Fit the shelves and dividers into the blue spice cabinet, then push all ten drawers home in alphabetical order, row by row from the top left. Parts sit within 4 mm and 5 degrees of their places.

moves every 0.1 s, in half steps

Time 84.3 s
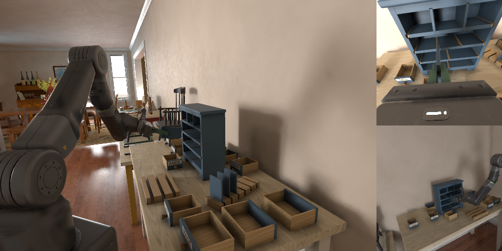C512 R469565515589535530531501405007e415479435

R522488514499496494500
R522494503
R514498498
R507498497
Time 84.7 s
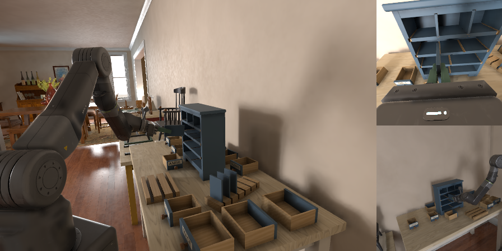C512 R473564517589533531533499406007e417480436

hold
hold
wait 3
R503500494
R505500495
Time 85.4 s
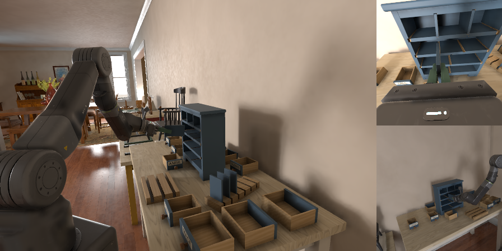C512 R473564517589533531533499406007e417480436

hold
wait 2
R502498498
R504496499
R508496499
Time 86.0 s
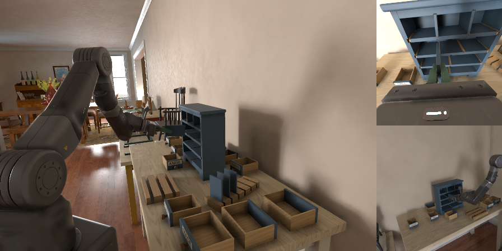C512 R474564517589533531533499406007e418480436

R508496501
R508498501
R508498499
R510496500
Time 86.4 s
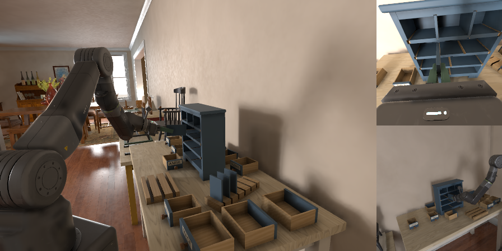C512 R475564518589533531533499406007e419480436

R510494500
R510494500
R512494502
R512494502
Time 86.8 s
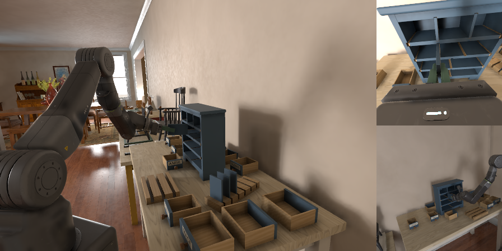C512 R477563519589533531533499406007e420480436

R512496502
R510498500
hold
hold
hold
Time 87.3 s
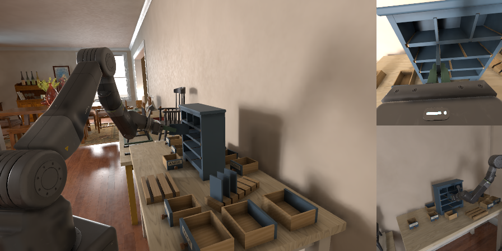C512 R479563519589533531533499406007e421480436

R508502501503500494500
R516506502506502489500
R525510506506502487500
R531506507504500486500
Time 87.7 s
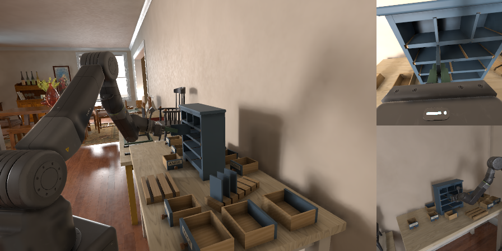C512 R481564520591528531532500405007e423484438

R545504511
R554500515
R558498517
R558498517
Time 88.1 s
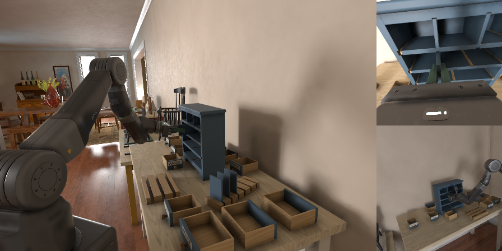C512 R492565524592523531532499405007e429488440

R554498515
R548498514
R535498510
R522500503
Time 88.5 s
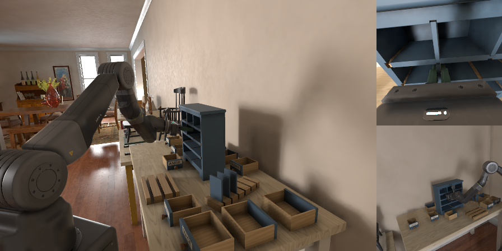C512 R502565527592524531532499405007e435492441

R510500500
hold
hold
R502500498
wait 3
R502500498500500500517
hold
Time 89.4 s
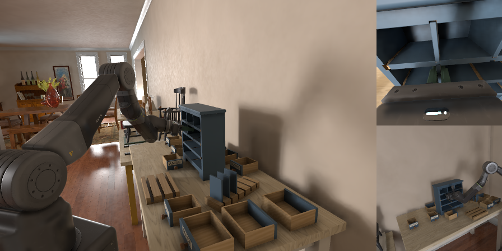C512 R503565528592523531532499405007e435492441

hold
hold
hold
R499496496
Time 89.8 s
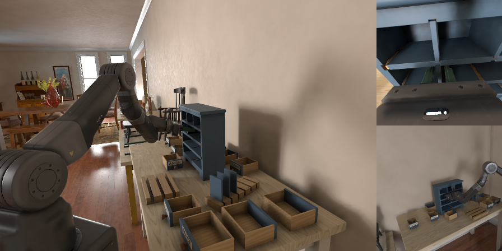C512 R503565528592523531532499405024e435492441

R495496495
R487498494
R472500487
R452498482
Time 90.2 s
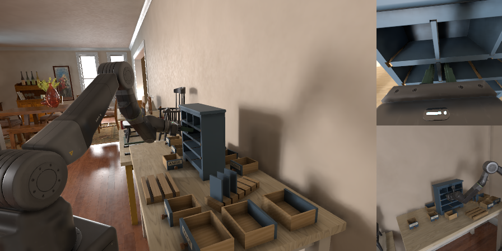C512 R500565527592524531532499405024e434491441

R443498475502500502500
R455500467505504507500
R477504454508512515500
R498510435512520528500
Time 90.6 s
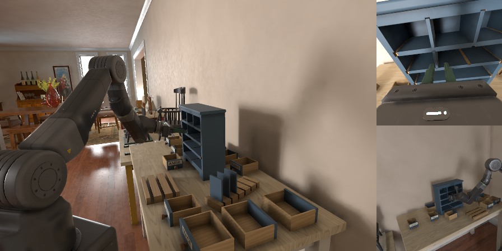C512 R491565520592528529529504404024e428485439

R512514413516530541500
R522516396519538549500
R528520387520542554500
R530520383522546554500
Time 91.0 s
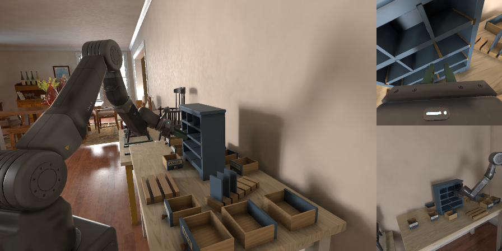C512 R495569500583555512500522402024e429474430

R531520381520548554500
R531518381520548554500
R535516382520548554500
R543512381520546554500
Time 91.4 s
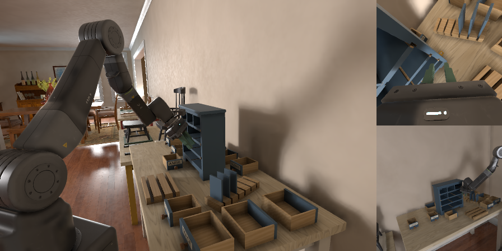C512 R501573478561579499462528412024e436463417

R556510385518542553500
R571506396518534555500
R581504409520524556500
R591500423522514552500
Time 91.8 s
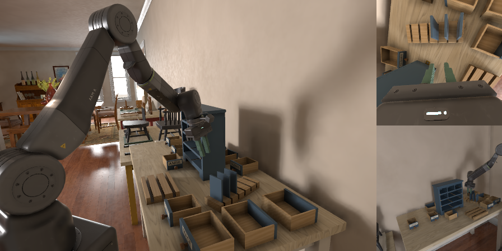C512 R516575453519598501428515432024e451460404

R591502437521508548500
R582506452522504542500
R564512465519502531500
R542522476513500520500
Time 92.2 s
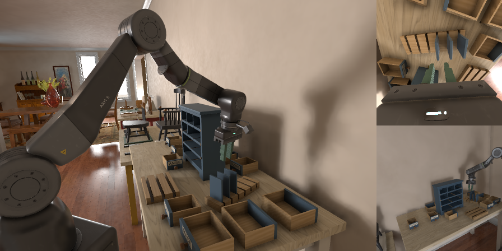C512 R533576443492599514423503436024e471468397

R522528487508500511500
R507528495
R498520498500500500500
hold
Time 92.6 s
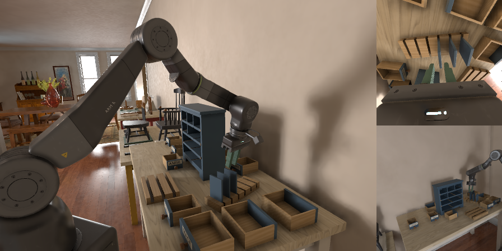C512 R537582440484597519423500436024e476472397

hold
hold
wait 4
R496498501
hold
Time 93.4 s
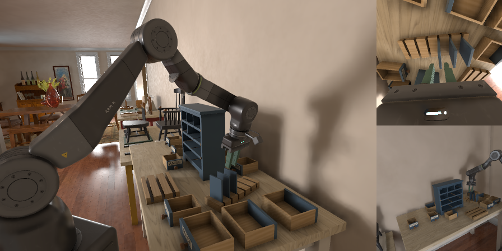C512 R537582441484597519423500436024e476472397

hold
hold
R496506499
R494514499
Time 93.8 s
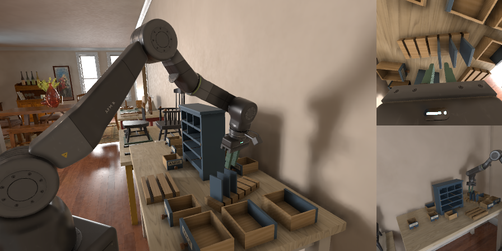C512 R537583441484597519423500436024e476473398

R494526497
R494536497500500498500
R494542499
R496540499
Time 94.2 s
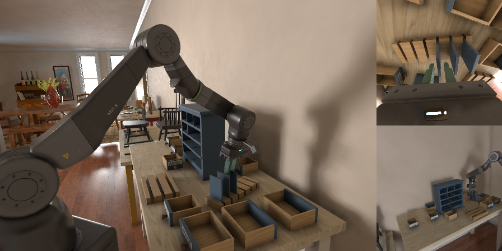C512 R536591441485597519423501436024e478475399

R498530498
R498516498
R498506500
hold
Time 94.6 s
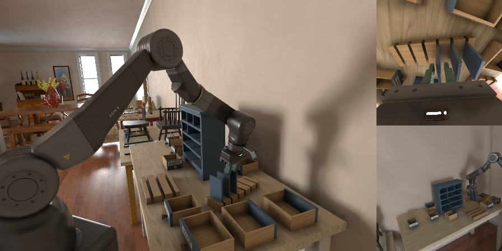C512 R536595441485597519423501436024e480478400

hold
R496498497500500500476
hold
hold
hold
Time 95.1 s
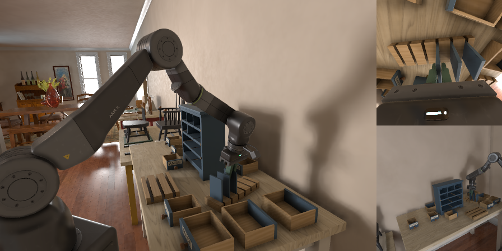C512 R536595441485597519423501436008e480478400

R498498500
hold
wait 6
R498488498
R498474498
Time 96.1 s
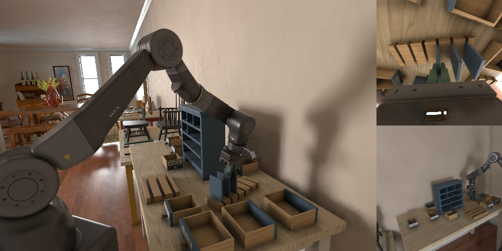C512 R536594441485597519423500436007e479477400

R498454498
R498442500
R491446505497498495500
R480462511492496489500
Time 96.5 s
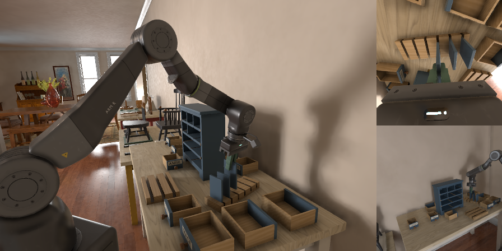C512 R536585441485597519423501436007e475472398

R462474522486490475500
R446478534481484465500
R426482545477480456500
R413482553473476449500
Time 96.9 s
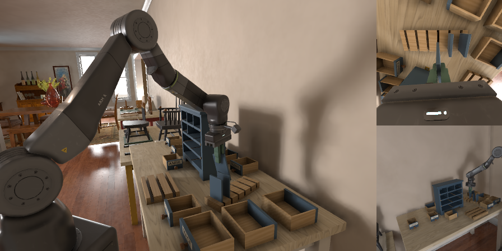C512 R525580448508600504432509428007e460464403

R406482558474472447500
R404482560476472448500
R403482562480472446500
R405478566482468447500
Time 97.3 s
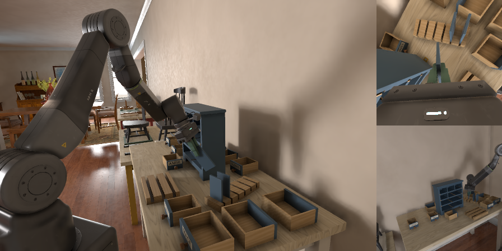C512 R507577459541591493450516415007e439460412

R412476569484464445500
R420476571488460446500
R430474570488456449500
R441474568485452453500
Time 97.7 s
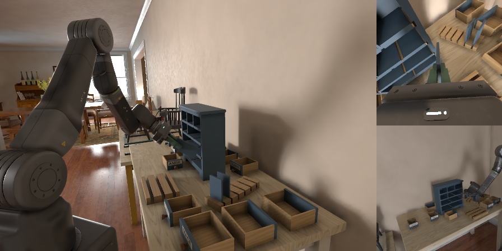C512 R486571476577563503488519403007e425463420

R454476564484454457500
R465476557486456461500
R476480549485464467500
R488482539488472474500
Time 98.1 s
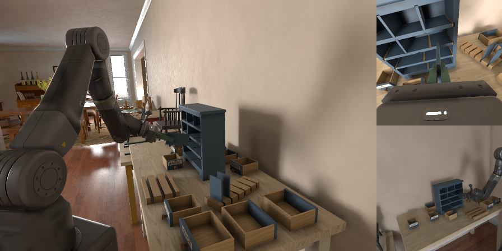C512 R477566489588541523523506403007e421467425

R504486529491480480500
R517488521496488489500
R522490512
R520494503
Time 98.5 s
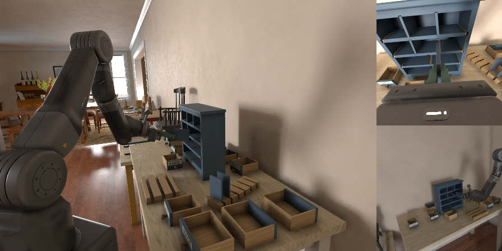C512 R479564494589533531533499406007e423469426

R512496498
hold
hold
hold
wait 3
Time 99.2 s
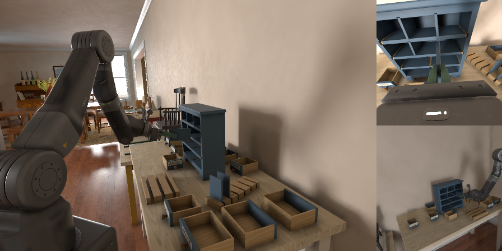C512 R481564494589533531533499406007e424469426

R505498497
hold
R503500496
hold
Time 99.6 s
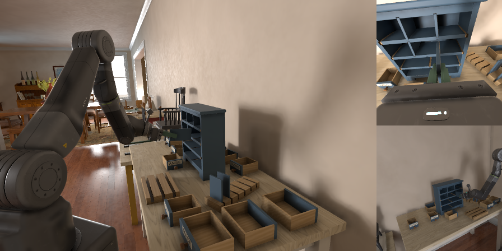C512 R481564494589534531533499406007e424469426

hold
hold
R504498499
R508498499
R510500502
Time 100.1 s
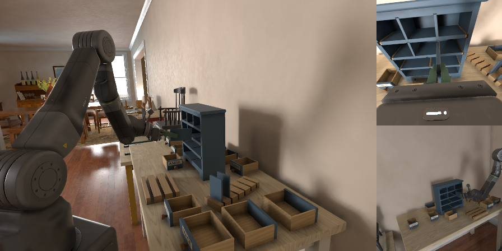C512 R482564494589533531533499405007e425469426

R510500502
R510498500
R510496500
R510494502
